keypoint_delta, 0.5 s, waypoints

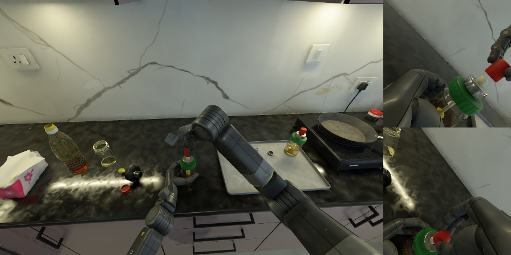R -15 444 399, 0 100 0, -47 0 88, 15, tips 15 30 124, 24 59 126, 6 60 125, -10 43 56, -22 42 51. L -11 562 402, 78 12 61, 62 0 -79, 69, tips 15 -5 124, 21 -88 126, 4 -88 125, -12 -89 122, -27 -87 110. Base. Head -3 40. Camera 624, 0 64 77, 100 0 0

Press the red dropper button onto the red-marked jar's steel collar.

R502513501489499512503499485t505530488i497483493m499486493r500499500l500500500 L496500498503500496497500503t500500500i500500500m500500500r500499500l499497499 E501500
